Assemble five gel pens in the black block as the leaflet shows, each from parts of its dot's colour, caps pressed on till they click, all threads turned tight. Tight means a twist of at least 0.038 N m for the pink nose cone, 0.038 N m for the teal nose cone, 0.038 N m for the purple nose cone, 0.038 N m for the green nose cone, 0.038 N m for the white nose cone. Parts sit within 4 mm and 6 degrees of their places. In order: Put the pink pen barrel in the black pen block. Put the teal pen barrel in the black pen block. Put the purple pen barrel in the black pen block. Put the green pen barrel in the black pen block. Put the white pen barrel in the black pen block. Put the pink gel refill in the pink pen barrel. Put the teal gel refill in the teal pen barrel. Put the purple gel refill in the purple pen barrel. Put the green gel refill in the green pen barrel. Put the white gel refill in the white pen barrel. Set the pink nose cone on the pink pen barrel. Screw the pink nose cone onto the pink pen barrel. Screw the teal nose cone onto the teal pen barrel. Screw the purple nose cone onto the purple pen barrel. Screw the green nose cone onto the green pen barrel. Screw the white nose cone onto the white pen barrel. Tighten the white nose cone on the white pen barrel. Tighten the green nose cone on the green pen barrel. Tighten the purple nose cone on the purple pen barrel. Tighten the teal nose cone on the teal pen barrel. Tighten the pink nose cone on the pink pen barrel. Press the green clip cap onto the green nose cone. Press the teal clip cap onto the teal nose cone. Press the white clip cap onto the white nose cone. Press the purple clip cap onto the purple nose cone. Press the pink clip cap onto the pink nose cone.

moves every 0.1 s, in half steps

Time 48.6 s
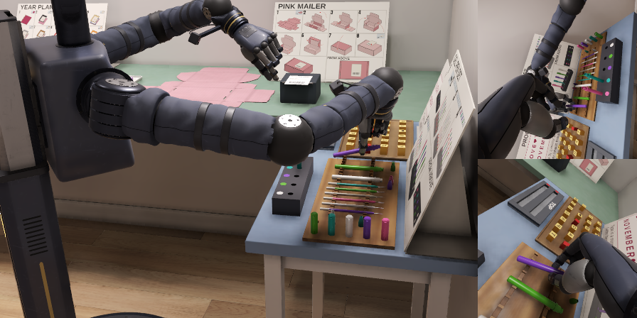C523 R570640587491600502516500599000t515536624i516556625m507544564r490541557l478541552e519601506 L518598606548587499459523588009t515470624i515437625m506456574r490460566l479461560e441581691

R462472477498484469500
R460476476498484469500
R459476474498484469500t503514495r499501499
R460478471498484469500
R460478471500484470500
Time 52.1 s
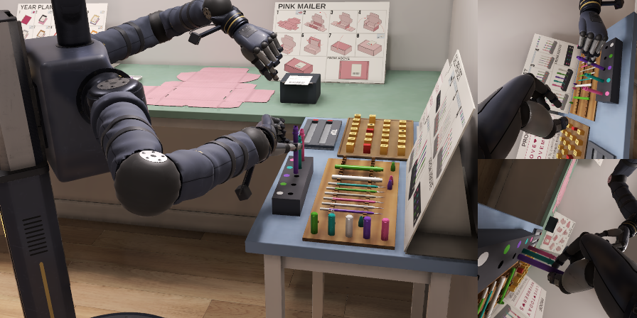C523 R527625560581532550448498585000t515536624i516556625m507545563r490542556l478542551e464592448 L518598607548587499459523588009t515470624i515437625m506456574r490460566l479461560e441581691

R500510500
R500508500
R500508500
R500508500
R500508500
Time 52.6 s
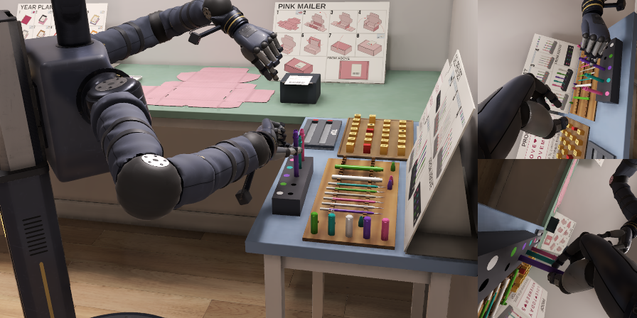C523 R527628560581532550448498586000t515536624i516556625m507545563r490542556l478542551e464594448 L518598607548587499459523588009t515470624i515437625m506456574r490460566l479461560e441581691

hold
hold
hold
R500508500
R500518500t502515494r500501500
R500524500
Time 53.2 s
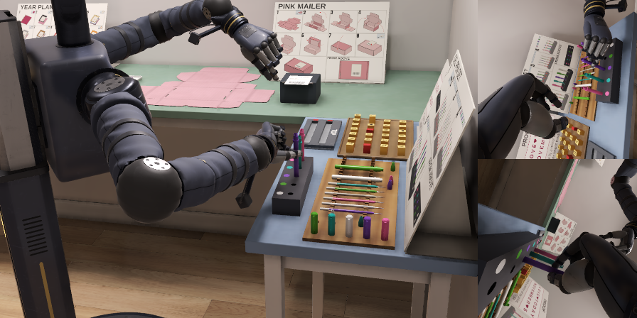C523 R527630560581532550448498586000t515536624i516556625m507545563r490543556l478542551e464596448 L518598607548587499459523588009t515470624i515437625m506456574r490460566l479461560e441581691

R500526500t502515495
R498522501i502486495
R498514501t502511497i502490497
R500508500t501504499i501496499
Rt500499500i500501500
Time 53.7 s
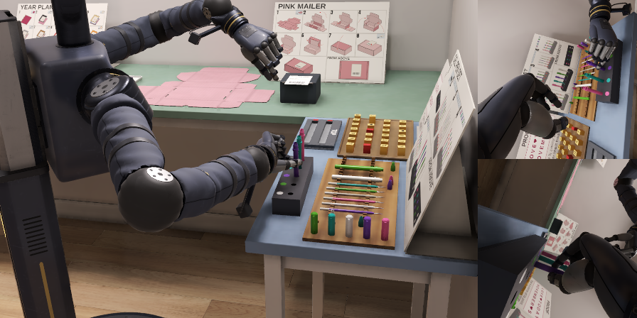C523 R527635560581531550448498586000t515536624i516557626m507545563r490543556l478542551e464599448 L518598606548587499459523588009t515470624i515437625m506456574r490460566l479461560e441581691

Rt500498500i499502500
Rt500497499i499503499
Ri499503499
hold
Rt500499500i500502500m500498503r500498503l501498502
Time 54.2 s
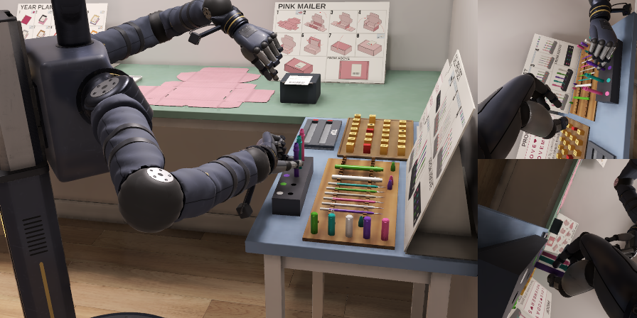C523 R527635560581532550448498586005t515533624i516560625m507545563r490543556l478542551e464599449 L518598606548587499459523588009t515470624i515437625m506456574r490460566l479461560e441581691

R499500498t500499501m500499503r500499503l501498503
R494498494i500501501m500499507r500498506l501498506
R486494490m500501505r500500504
R478484486m500500504r500499503
R475474483500502500500m500500502r500500502l500500502
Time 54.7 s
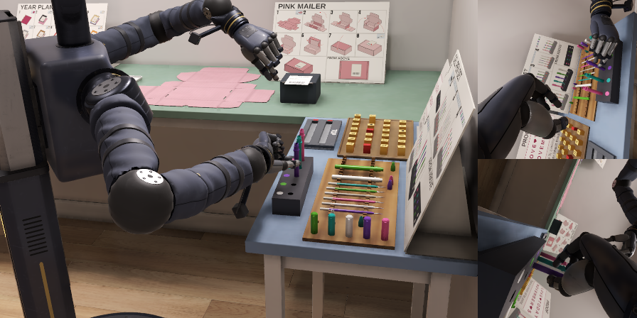C523 R524633558581532550448498586006t515532625i516562626m507544570r490541562l479539557e460599447 L518598606548588499459523588009t515470624i515437625m506456574r490460566l479461560e441581691

R482472485496504506500m499500502r500500502l500500502
R492472490493506511500m499500502r500500502
R496472495494508513500m500500502r500500502e509436501 Le500502500
R501470496492508513500m500500502l500500501e507436502
R508468497493508515500m500500502r500499501e515436507
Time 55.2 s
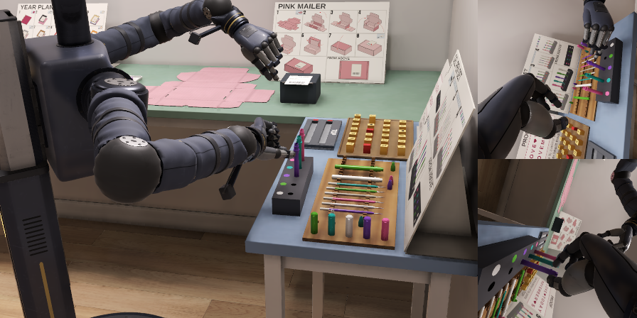C523 R522626555580542543453499588006t515532625i516562626m506544573r490541565l478539559e458584446 L518598607548588499459523588009t515470624i515437625m506456574r490460566l479461560e442582691

R516468499491510518500e520446510
R522466501492510520500e524464513
R535468505491514522500
R548472511490516527500
R556480515489518529500
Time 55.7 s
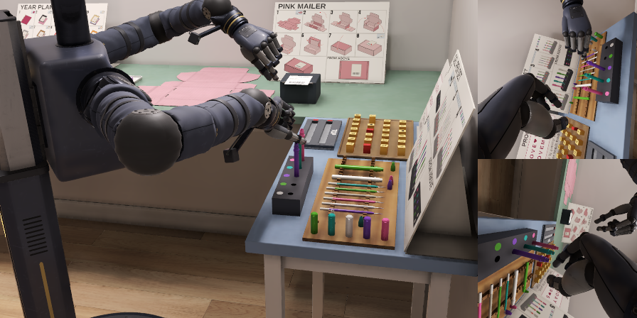C523 R529619555574561529464499593006t515532625i516562626m506544574r490540566l478539560e468578450 L517598607549587499459523588009t515470624i515437625m506456574r490460566l479461560e442582691

R558486516489518529500
R557494518491516529500
R555498523493516530500
R555504525493516530500
R555508525492516530500
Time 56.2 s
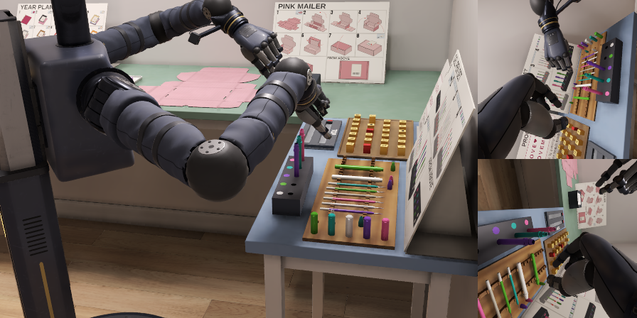C523 R545618560556582513479498598006t515532625i516562626m506544574r490540566l478539560e491596462 L518598606548587499459523588009t515470624i515437625m506456574r490460566l479461560e442582691

R552512527493516530500
R550514529495516529500
R550518529495516529500
R548520530496516531500
R546524529498516530500
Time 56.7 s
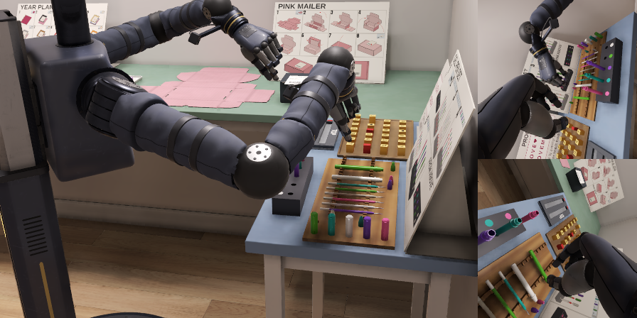C523 R558623568530595502495499600006t515532625i516562626m506544574r490540566l478539560e507604481 L518598606548587499459523588009t515470624i515437625m506456574r490460566l479461560e442581691

R545526527500516530500
R543532525500516530500
R541536526502516529500
R536540524502516529500
R529542517502518529500
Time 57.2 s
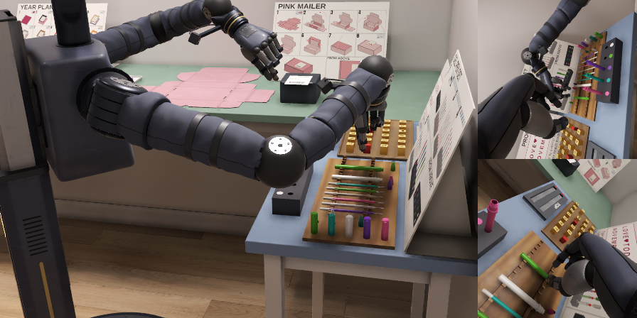C523 R568633575501600500510500599006t515532625i516562626m506544574r490540566l478539560e515607498 L518598607548587499459523588009t515470624i515437625m506456574r490460566l479461560e442582691

R521540512504518530500
R513538506506516530500
R509528501508516529500
R506518500507514527500
R504510499504510518500
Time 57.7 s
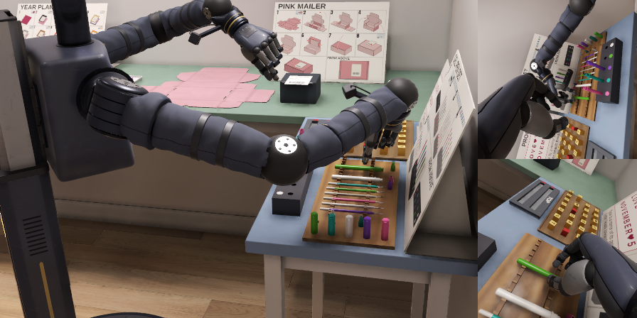C523 R571641577473596508525500597006t515532625i516562626m506544574r490540566l478539560e517611506 L518598606548587499459523588009t515470624i515437625m506456574r490460566l479461560e442582691

R501502502
hold
hold
R499510498
R499520498499498498500
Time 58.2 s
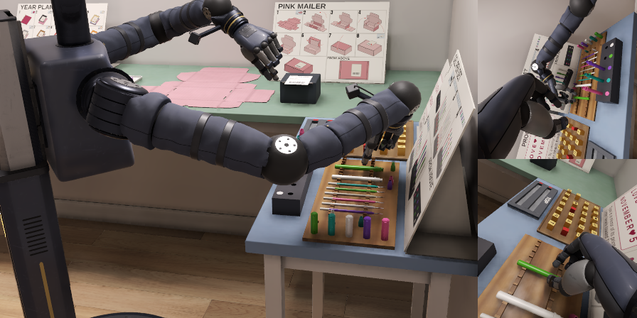C523 R571643577470595509527500596006t515532625i516562626m506544574r490540566l478539560e517611506 L518598607548587499459523588009t515470624i515437625m506456574r490460566l479461560e442582691

R499522498
R499520498
R499516498
R500510500
R498504501
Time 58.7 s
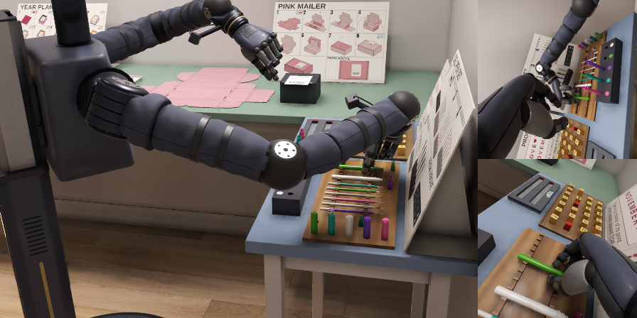C523 R571647576471595508526500596006t515532625i516562626m506544574r490540566l478539560e516613506 L518598606548587499459523588009t515470624i515437625m506456574r490460566l479461560e442582691

R498502501
hold
Rt500505500i500494500
Rt500506500
Ri501493500
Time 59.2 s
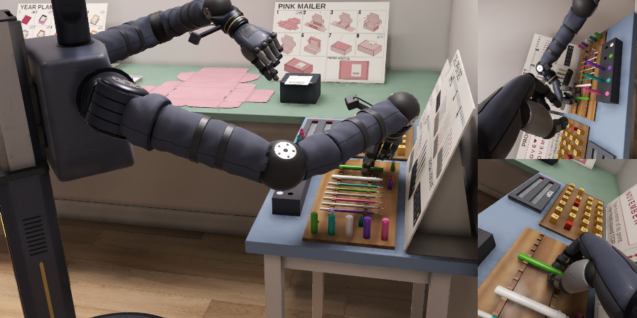C523 R571648576471595508526500596001t515535625i516558626m506544574r490540566l478539560e516613506 L518598607548587499459523588009t515470624i515437625m506456574r490460566l479461560e442582691

Rt500502499i501496499
Rt500506498i501492497m500500499l501500499
Rt501511496i502488495m500500497r500500497l501500497
Rt501514495i502486495
Ri502487495m500500497r500500497
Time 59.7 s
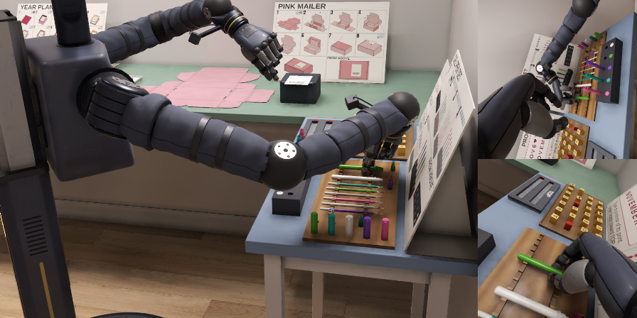C523 R571648577471595508526500596000t515536624i516556626m506544571r490540563l479539557e516613506 L518598607548587499459523588009t515470624i515437625m506456574r490460566l479461560e441582691

Rm500500497r500500497l501500498
Rm500500497l501501498
Rm500500497r500500497l501501498
R499498498m500500497r500500497l500500498
R499492498
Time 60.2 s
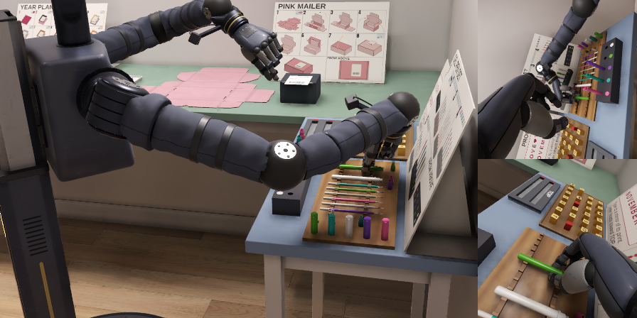C523 R571648576471595508526500596000t515536624i516556626m506544567r490540559l479540554e516613506 L518598607548587499459523588009t515470624i515437625m506456574r490460566l479461560e442582691

R497486499499500498500m500500497r500501497l500500498
R490476495496494489500
R482468489494486477500
R474466486494484470500t502513496m500501498r500501499l500501499e487484451
R469468483493484468500
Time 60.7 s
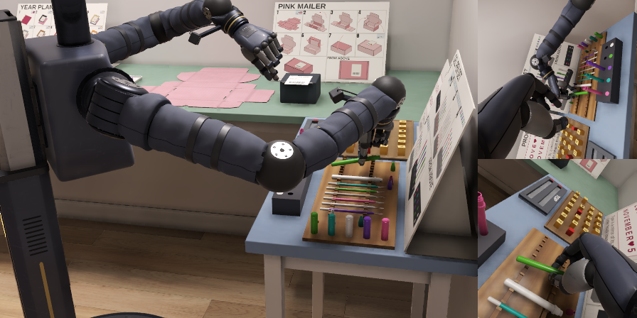C523 R567640574488599502517500599000t514536624i516556625m506545564r490541557l479541552e515611499 L518598607548588499459523588009t515470624i515437625m506456574r490460566l479461560e442582691

R465472478495484468500
R462474477498484469500t503513496m500500499r499502499l500501499
R462474477498484471500
R462476477498484471500
R462478475498484469500
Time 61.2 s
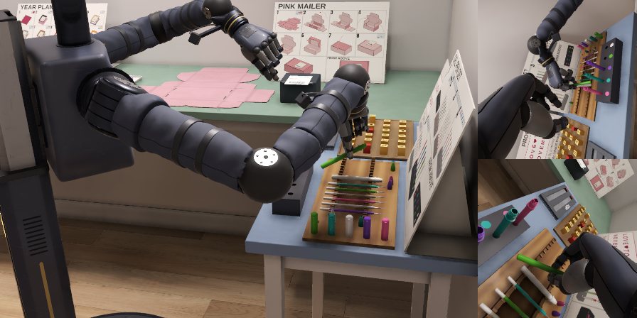C523 R559634568516599500503500600000t515536624i516556625m506545563r490543556l478542551e508608484 L518598606548588499459523588009t515470624i515437625m506456574r490460566l479461560e442582691

R460478476500484468500
R460480476502484470500
R460480476502484470500
R460482476503484472500
R460482476505484471500
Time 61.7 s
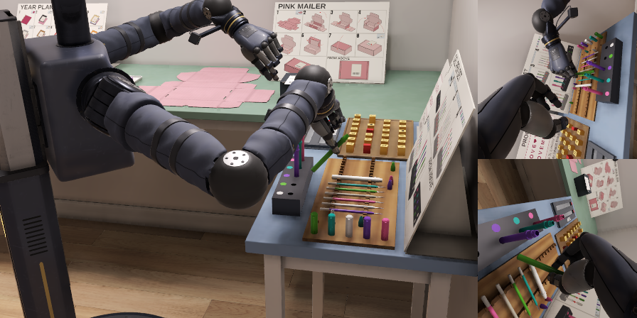C523 R548627561547588507487500599000t515536624i516556625m506545563r490543556l478542551e496602468 L518598607548588499459523588009t515470624i515437625m506456574r490460566l479461560e441582691

R459482474507484470500
R459484474507482470500
R460486476507482470500
R458486476508484470500
R456488477509484471500
